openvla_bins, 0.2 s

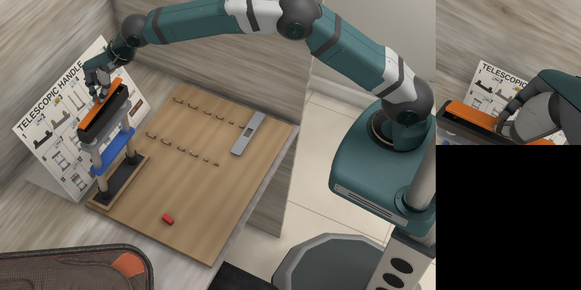R -296 -120 1452, -7 82 56, -83 -36 43, 0, tips 17 38 124, 17 56 126, 6 45 62. Base. Camera 1456, 1 -62 -79

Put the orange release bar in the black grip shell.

128 129 129 128 128 128 0 128 128 128 128 128 128 128 128 128 128 128 128
